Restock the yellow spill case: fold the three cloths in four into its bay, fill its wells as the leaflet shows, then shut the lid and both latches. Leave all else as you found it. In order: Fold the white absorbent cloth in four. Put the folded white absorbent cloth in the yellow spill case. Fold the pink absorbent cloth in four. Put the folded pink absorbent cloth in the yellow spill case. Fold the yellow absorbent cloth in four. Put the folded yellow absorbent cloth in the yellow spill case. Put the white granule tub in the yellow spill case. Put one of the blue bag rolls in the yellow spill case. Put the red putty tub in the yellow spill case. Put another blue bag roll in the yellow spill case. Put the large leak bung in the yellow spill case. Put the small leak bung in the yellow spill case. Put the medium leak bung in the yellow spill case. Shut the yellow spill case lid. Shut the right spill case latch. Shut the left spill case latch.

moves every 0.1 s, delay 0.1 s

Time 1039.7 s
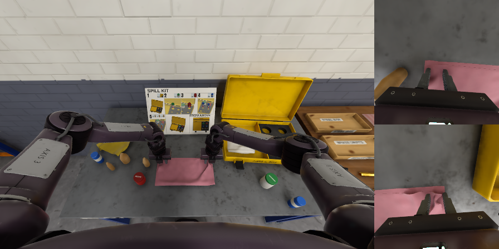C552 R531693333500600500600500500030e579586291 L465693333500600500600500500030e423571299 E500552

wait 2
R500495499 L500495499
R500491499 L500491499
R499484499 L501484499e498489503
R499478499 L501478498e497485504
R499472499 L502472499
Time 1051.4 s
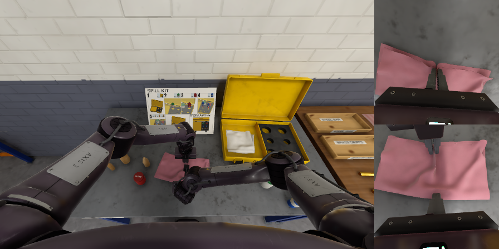C552 R497691304500591541600500501000e571597285 L497692334500600499600500500004e450576300 E500552

R500477501e506498500 L499477499500500500495
R499477500 L500476497
R499477499e507506491 L500476498499500500500
R500477499e507511487 L500476498
R500477500e504511487 L500477498
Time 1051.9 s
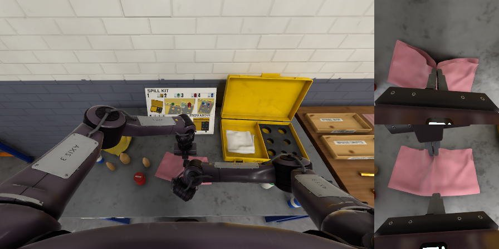C552 R497678304500591541600500501000e575599281 L497680334500600499600500500002e445568303 E500552

R500479501e502512486 L499479498499500500500
R500488500 L499486499
R500496499
hold
hold
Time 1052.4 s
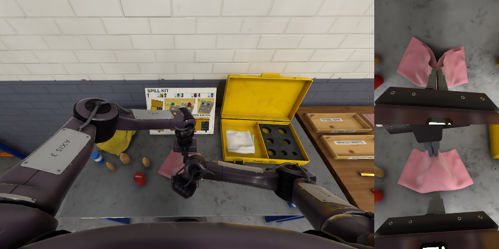C552 R497673304500591541600500501000e576603276 L497674334500600498600500500002e443565304 E500552

hold
hold
R499504505500500500513
R498509511499500500525
R498510513 L500500499
R498510512499500500538
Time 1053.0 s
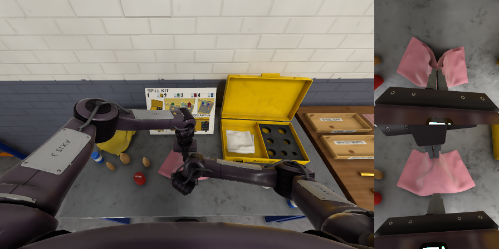C552 R497676308500592540600500501000e575601279 L497674334500600498600500500002e443565304 E500552

R499510510498500500500
R499510508498500501540 L499500498
R499510506499500501531
R499510504499500500500 L500500498
R499511502 L500500498
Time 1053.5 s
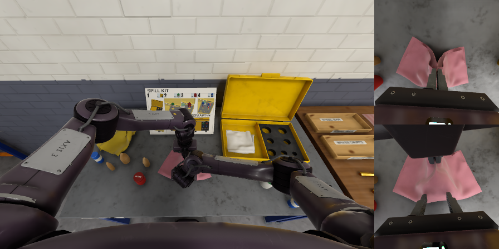C552 R496682313500593537600500500050e573599281 L497674333500600498600500500002e443565304 E500552

R500512502 L500501498
R500514501 L500502498
R500515501e495497505 L500502498
R500514500 L499502498
R500511500 L499502498
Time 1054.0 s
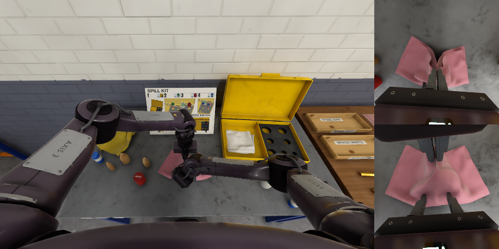C552 R496690314500593537600500500050e571599283 L497676333500600498600500500002e443566303 E500552

R500508499 L500502498
R500505499 L500502498
R500503499 L500502498
L500500498
hold
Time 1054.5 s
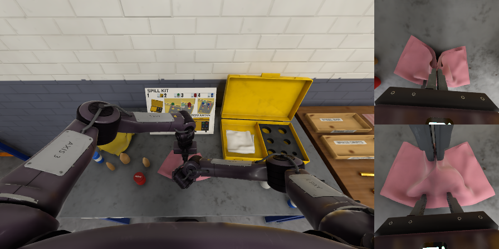C552 R496693315500593537600500500050e570599283 L497677333500600498600500500002e443567303 E500552

hold
R500501499500500500490
R500501499500500500490
R501501499500500500490
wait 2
R500501499500500500497
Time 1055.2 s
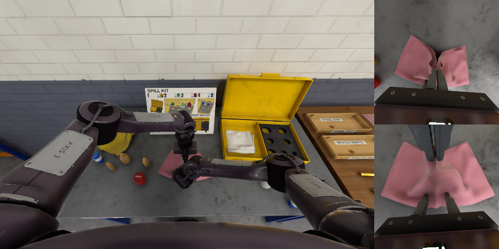C552 R496693315500593537600500500040e570599283 L497677333500600498600500500002e443567303 E500552

hold
hold
hold
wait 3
R501501499500500499490
hold
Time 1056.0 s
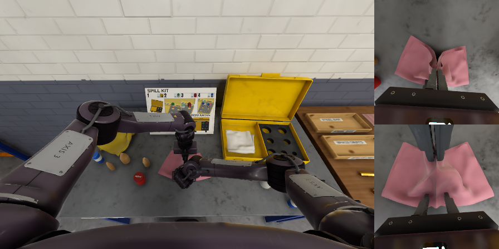C552 R496693315500593537600500500028e570599283 L497677333500600498600500500002e443567303 E500552

R500501498500500500497
hold
hold
R501501499500500500490
hold
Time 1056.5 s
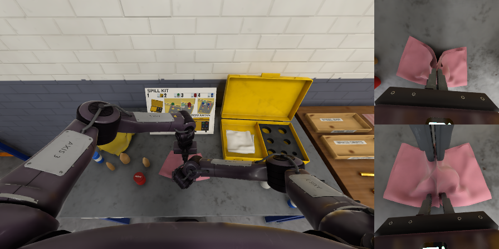C552 R496693315500593537600500500015e570599283 L497677333500600498600500500002e443567303 E500552

R500501499500500500497
hold
R501501499500500499494
R501501499500500499494
hold
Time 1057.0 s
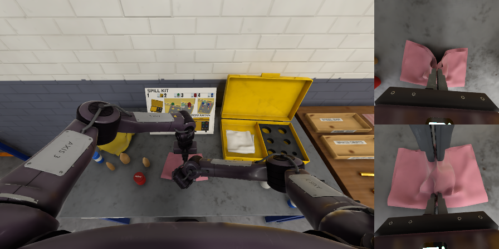C552 R496693315500593537600500500005e570599283 L497677333500600498600500500002e443567303 E500552

hold
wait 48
R501489494 L500499501
R501477491501500500500 L500498503499500500500
R500473491e508499499 L500496503
R500474492501500500500 L499496503499500500500
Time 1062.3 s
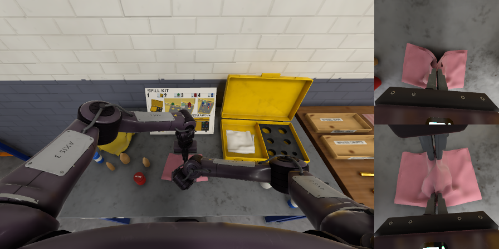C552 R496685312500592538600500500005e573599282 L497676334500600497600500500002e444566303 E500552

R501475494502500500500 L499496503
R500478495 L499495503499500500500
R500481497501500499500 L500495502
R501484497501499499500 L499495502499499500500
R501487498499494499500e502497503 L498494502497494500500
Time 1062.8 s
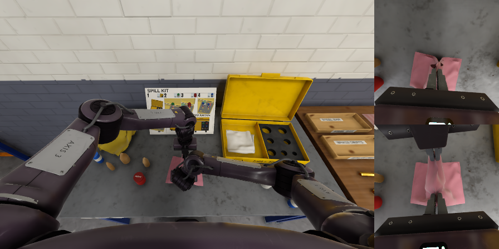C552 R496673310500591540600500501005e575601278 L497674336500600495600500501002e445565304 E500552

R502489500496489499500 L497492501495489499500
R504491501494487499500 L495492501495487498500
R506493502493486499500 L493492501494486499500
R507493503494486499500 L492491500494486499500
R509493503494487498500 L492490500494486499500
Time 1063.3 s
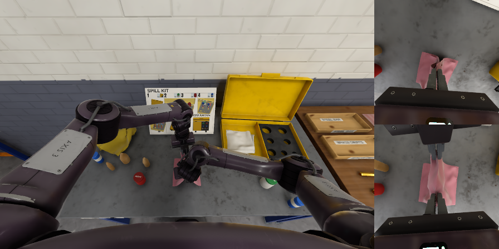C552 R499669311493595530597499525005e580597281 L494670337505599485597499525002e443565303 E500552

R508492503494487498500 L491490499494486499500e495497500
R507492505495486499500 L491490498495486498500
R507491506498486498500 L492489499498485498500
R507490506500485497500 L493489499500484498500
R506489507502485497500 L493490499502484497500
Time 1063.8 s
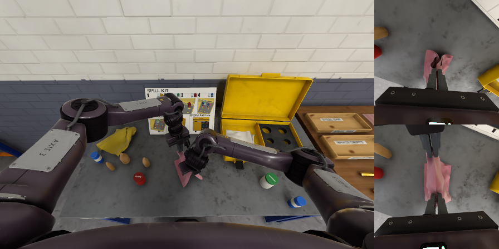C552 R503664315490597522586498550005e583591284 L490664337514597481586498551002e433564303 E500552

R506489509502485497500 L493490499502483497500
R506489510502485497500e506486507 L493489500502483497500
R506490510502485497500 L494489500503483497500
R506490510502485497500 L496489500503483497500
R506490510502485498500 L496490500502483497500
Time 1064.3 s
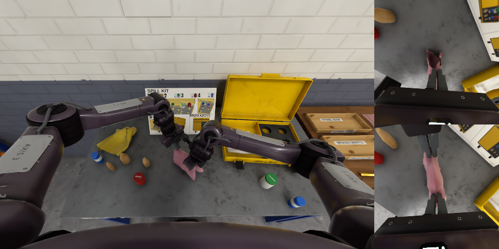C552 R507659321489597523568491573005e587585287 L487659338524597492565491576002e418565299 E500552

R505490510503484498500 L497490499502483498500
R504491510503484499500 L498492498502483499500
R504492510503484499500 L498492497503482499500
R504492511503484499500 L497492495503482499500
R504492511503484499500 L497492494503483499500
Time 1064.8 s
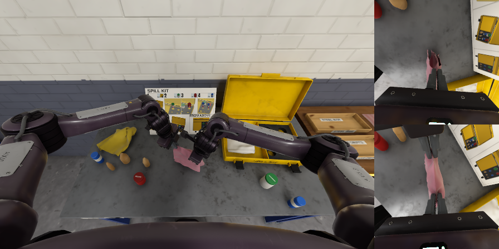C552 R509655327484596523542485590005e591581288 L486655337527596505536485592002e408567294 E500552

R503493511503484499500 L498493494503483499500
R503492511503484499500 L499492495503483499500
R503491511502484499500 L499492495502483499500
R502491510502484499500 L498491497502482499500e496499498
R502489510503486500500 L499490499503483500500
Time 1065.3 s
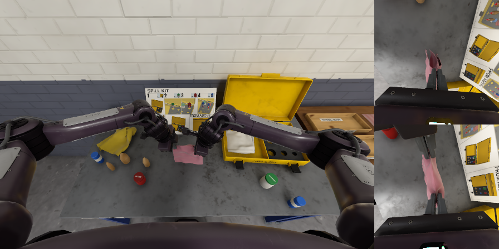C552 R510650334478595522512480597005e593576289 L485650335525595518503480598002e402567290 E500552

R502487510504492500500 L499487501504489500500
R501485511505498500500 L500485503505496500500
R501483510506501500500e501491503 L500483507505499500500
R501481510506502500500 L500481510505499500500
R501479510506502500500 L501479513506498500500
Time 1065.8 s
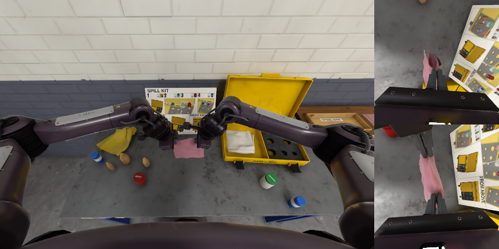C552 R511642340477593530507471596005e595572290 L485642339523593529493472596002e401565290 E500552

R501479509505501500500 L501479513506498500500
R501486505 L501487507
L501495502
hold
hold
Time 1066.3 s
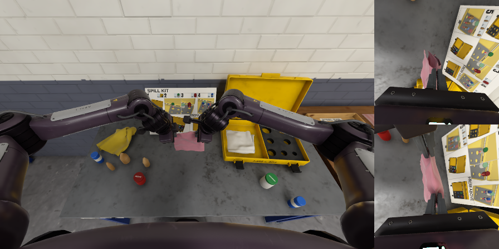C552 R511636343477591534507467594005e596570290 L485637343522591534491467594002e401563290 E500552

hold
hold
hold
hold
hold
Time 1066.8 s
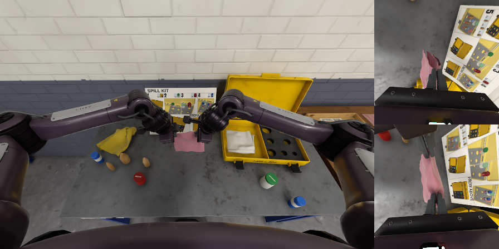C552 R511636343477591534507467594005e596570290 L485637343523591534491467594002e401563291 E500552

hold
B500498500
B501492499
B501483499
L503499499 B501473498
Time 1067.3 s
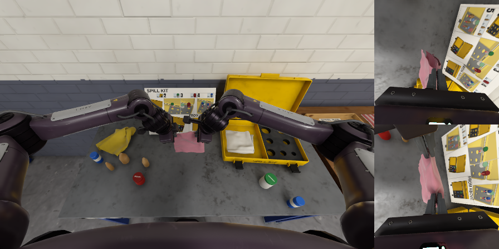C552 R512636343478591534507467594005e598570291 L486637343523591534491467594002e403563291 E500552

B502463497
B502456496
B502450496
B503445496
B503442497
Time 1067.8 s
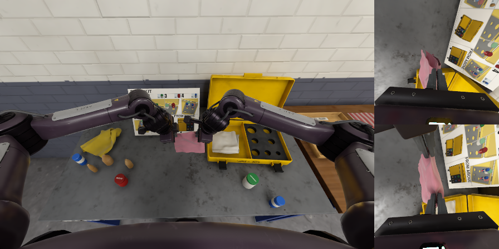C552 R511636343477591534507467594005e596570290 L485636343522591534491467594002e401563291 E500552

B503441496
B503441496
B503442496
B503446496
B503451496
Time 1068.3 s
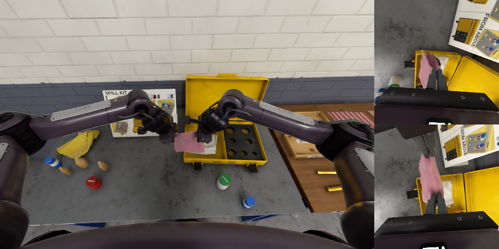C552 R511636343477591534507467594005e595570290 L485637342522591534491467594002e400563290 E500552

B502457497
B501465498
B501473498
B501482498
B501492499
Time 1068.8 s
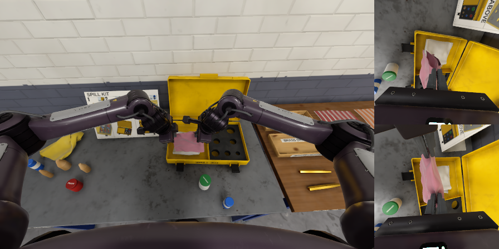C552 R510636343477591534507467594005e594570291 L484636342522591534491467594002e399563290 E500552

hold
hold
hold
hold
hold
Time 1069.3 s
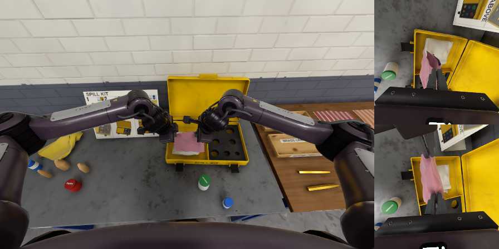C552 R511636343477591534507467594005e596570290 L485637342523591534491467594002e402563290 E500552

hold
hold
hold
hold
hold
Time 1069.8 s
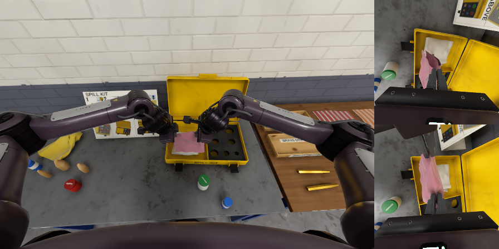C552 R511636343477591534507467594005e596570290 L485637342522591534491467594002e401563290 E500552

hold
hold
hold
hold
R498505518503502499500 L498504519502501501500
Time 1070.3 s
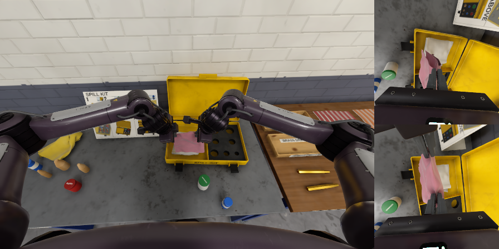C552 R511636343477591534507467594005e596570290 L485637342522591534491467594002e401563290 E500552

R497510537505504497500 L496510539505501502500
R497513545505503498500 L496513547506500502500
R498513546506502499500 L497513546507499501500
R499513544507502500500 L498512544507499500500
R499511542508502500500 L498512542507498500500e518505508
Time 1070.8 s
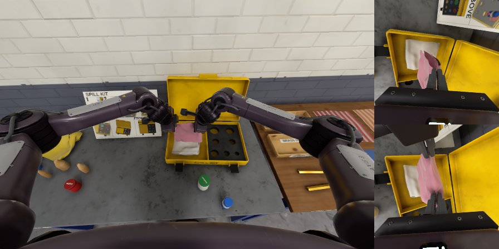C552 R509644366481588544511458590005e586572294 L484643366520588543492458590002e409566294 E500552

R500510540507501500500 L498511540507498500500e520503509
R499510539506501500500 L498509539507499500500
R499510537505501500500 L498509537505499500500
R499511528 L498512528503499500500
R501517498e494504500 L500518497501500500500
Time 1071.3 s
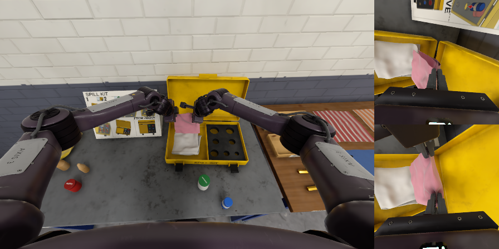C552 R509650386482584551512450586005e574573298 L483650387519584551490450586002e419568298 E500552

R502524466498500500500 L501524465498501500500
R503523451496499500500 L502523451496501500500
R503521450495499500500 L502521451495501500500
R503525455494499500500 L502525455494501500500e494509493
R502531461493498500500 L502531461493501500500
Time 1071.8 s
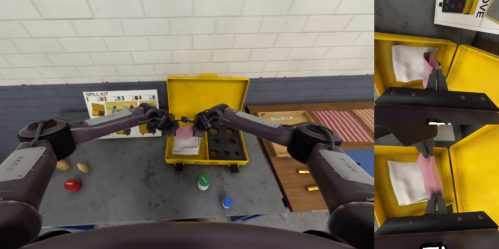C552 R510664365482588545511457589005e583579293 L483664366520587544492456590002e412574294 E500552

R501535467494498500500 L501535467493501500500
R501536471495499500500 L501536471494502500500
R502532476496499500500 L501532476496501500500
R501526481497499500500 L501526481498501500500
R501521486498500500500 L500521486498501500500
